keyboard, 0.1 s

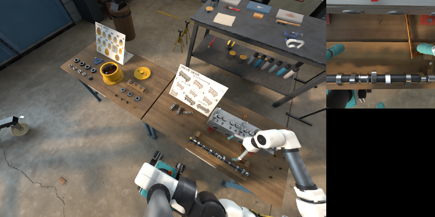R 485 851 122, 3 100 -1, 46 -2 -89, 139, tips 0 -75 200, 66 38 200, -66 38 200. Base. Camera 1013, -1 90 45, 100 1 0

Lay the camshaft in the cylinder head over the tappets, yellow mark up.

> a23 f12 s6 e3
